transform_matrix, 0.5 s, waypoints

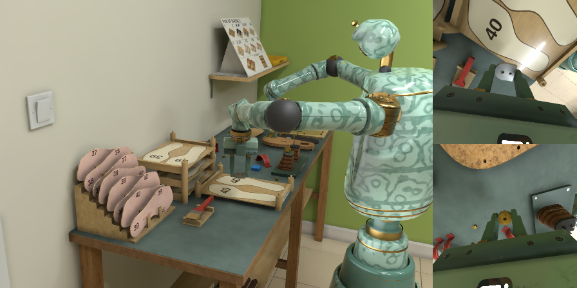R 523 -323 93, 0 0 -100, -100 5 0, 26. L 479 241 111, 0 0 -100, -93 -37 0, 39. Base. Camera 34 1555 645, 36 -88 -30, -92 -38 2
right matrix: -0.046 -0.999 0.000 0.523 -0.999 0.046 0.004 -0.323 -0.004 0.000 -1.000 0.093; gripper: 0.026
left matrix: 0.371 -0.929 0.001 0.479 -0.929 -0.371 -0.002 0.241 0.002 -0.001 -1.000 0.111; gripper: 0.039
base: 0.000 0.000 0.000

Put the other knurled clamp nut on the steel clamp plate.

right matrix: -0.047 -0.999 0.000 0.523 -0.999 0.047 0.004 -0.323 -0.004 0.000 -1.000 0.093; gripper: 0.001
left matrix: 0.371 -0.929 0.000 0.479 -0.929 -0.371 -0.002 0.241 0.002 0.000 -1.000 0.111; gripper: 0.000
base: 0.001 -0.099 0.004
